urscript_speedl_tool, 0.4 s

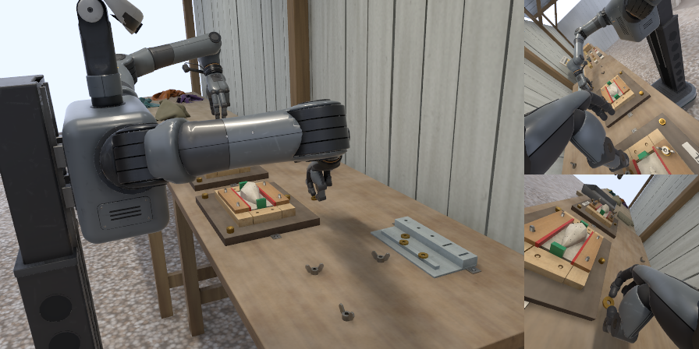R 124 467 1146, 1 100 0, -11 0 99, 5, tips 17 32 107, 25 62 109, 6 44 67, -13 42 60. L -173 300 1560, 0 100 0, -36 0 93, 71, tips 16 -3 123, 27 -90 125, 6 -90 125, -13 -40 66. Base. Camera 542, -2 32 95, 100 6 0

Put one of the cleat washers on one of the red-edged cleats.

speedl(in_tool([0.161, 0.137, -0.025, -0.01, -0.01, -0.50]), a=5) # right
rq_move(255) # right
set_thumb([0.000, 0.000, 0.000]) # right
set_index([-0.001, -0.004, 0.002]) # right
set_middle([0.000, 0.000, -0.003]) # right
set_ring([0.000, 0.000, -0.003]) # right
speedl(in_tool([0.000, 0.000, 0.000, 0.00, 0.00, 0.00]), a=5) # left
rq_move(66) # left
set_thumb([0.000, 0.000, 0.000]) # left
set_index([0.000, 0.000, 0.000]) # left
set_middle([0.000, 0.000, 0.000]) # left
set_ring([0.000, 0.000, 0.000]) # left
set_base([0.000, 0.000, 0.000])
